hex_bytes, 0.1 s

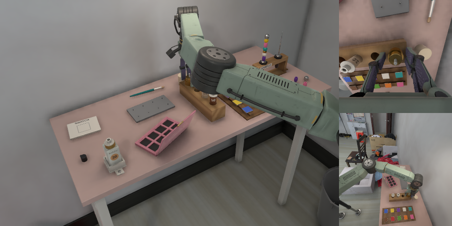R 35 653 1016, 0 100 0, -37 0 93, 50. Base. Camera 728, -4 63 78, 100 7 0

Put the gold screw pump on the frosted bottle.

800800800800800800EAF800800800
